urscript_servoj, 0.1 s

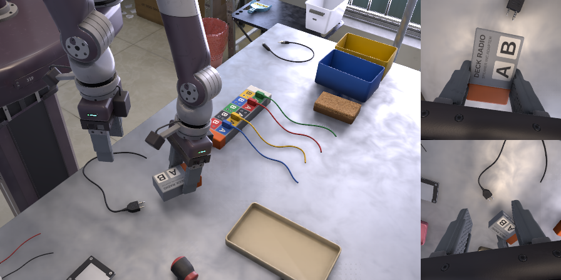R joints -19 21 16 125 -1 18 -8, 341 -93 177, 0 0 -100, -46 89 0, 58. L joints -21 50 22 83 26 28 61, 441 -8 61, -8 -18 -98, -89 45 -1, 55. Torso joints 871. Camera 808 -472 723, -39 61 -69, 84 54 1
servoj([-0.3325, 0.3646, 0.2850, 2.1832, -0.0096, 0.3101, -0.1335]) # right
rq_move(96) # right
servoj([-0.3735, 0.8724, 0.3865, 1.4536, 0.4515, 0.4810, 1.0700]) # left
rq_move(107) # left
set_torso([0.871])

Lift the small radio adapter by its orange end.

servoj([-0.3278, 0.4617, 0.3307, 2.1291, 0.0016, 0.2130, -0.2791]) # right
rq_move(113) # right
servoj([-0.3681, 0.8240, 0.4195, 1.5234, 0.5596, 0.3825, 1.2289]) # left
rq_move(134) # left
